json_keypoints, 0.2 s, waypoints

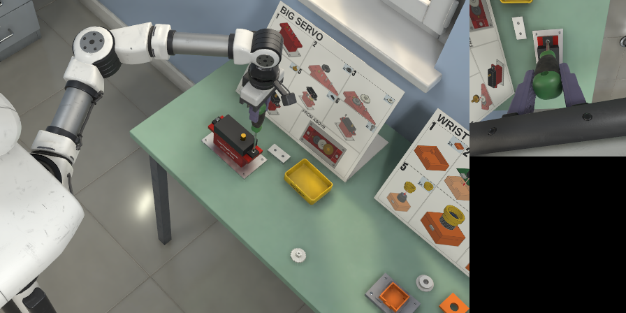R 786 -121 251, 1 0 -100, -100 -9 -1, 31. Camera 7 -647 1494, 43 33 -84, 66 -75 5
{"arm": {"points": [784.7, -121.1, 371.0, 811.2, -119.0, 251.2, 760.3, -123.8, 250.7]}}

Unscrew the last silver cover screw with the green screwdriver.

{"arm": {"points": [784.5, -120.5, 370.0, 802.8, -108.5, 250.1, 769.0, -132.6, 249.8]}}
